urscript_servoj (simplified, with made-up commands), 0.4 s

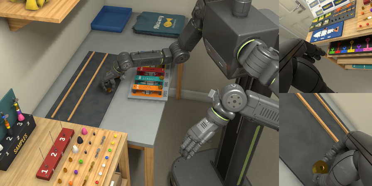R joints 10 19 -4 89 6 -64 24, 540 -316 877, 0 1 -100, 95 -31 0, 11, tips 13 21 104, 13 53 105, 6 37 56, -8 34 51, -17 33 46. L joints 116 104 -101 136 -109 77 -137, 381 390 1193, 0 0 -100, -99 -17 0, 81, tips 13 10 103, 18 -89 104, 3 -90 105, -11 -90 102, -24 -88 86. Torso joints 861. Base. Camera 698 927 1963, -19 -72 -67, -96 27 -2
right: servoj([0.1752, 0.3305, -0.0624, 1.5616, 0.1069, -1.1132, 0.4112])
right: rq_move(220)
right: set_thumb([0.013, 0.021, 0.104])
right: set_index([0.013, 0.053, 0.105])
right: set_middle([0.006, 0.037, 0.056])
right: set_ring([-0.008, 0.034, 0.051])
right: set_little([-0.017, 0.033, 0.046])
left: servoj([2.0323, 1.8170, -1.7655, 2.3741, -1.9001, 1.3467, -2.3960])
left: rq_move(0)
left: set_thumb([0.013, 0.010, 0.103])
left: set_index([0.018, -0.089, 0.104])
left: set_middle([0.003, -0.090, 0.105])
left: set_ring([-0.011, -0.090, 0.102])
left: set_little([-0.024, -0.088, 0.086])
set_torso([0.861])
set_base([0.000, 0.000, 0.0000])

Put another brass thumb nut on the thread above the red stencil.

right: servoj([-0.0437, 0.6329, -0.0302, 1.8077, 0.6440, -1.0541, -0.0023])
right: rq_move(255)
right: set_thumb([0.014, 0.034, 0.101])
right: set_index([0.015, 0.040, 0.101])
right: set_middle([0.006, 0.038, 0.053])
right: set_ring([-0.008, 0.035, 0.048])
right: set_little([-0.017, 0.034, 0.044])
left: servoj([2.0310, 1.8167, -1.7677, 2.3731, -1.9026, 1.3440, -2.3956])
